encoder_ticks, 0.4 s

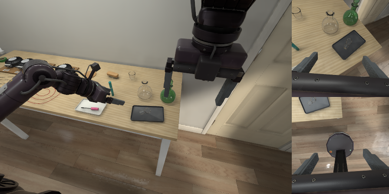R joints 150 17 -105 102 -84 56 170, 374 -33 398, 0 0 -100, 0 -100 0, 110. L joints 16 71 -4 119 -66 -4 85, 512 263 192, 54 -43 -73, -56 -82 7, 110. Torso joints 751. Camera 134 22 614, 69 17 -71, 24 -97 0
3750,2246,849,3209,1093,2684,3977,110,2224,2852,1999,3399,1298,1997,3018,110,751

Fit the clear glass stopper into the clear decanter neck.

3748,2247,848,3210,1095,2682,3978,110,2451,2728,1824,3336,1174,1901,3024,52,752
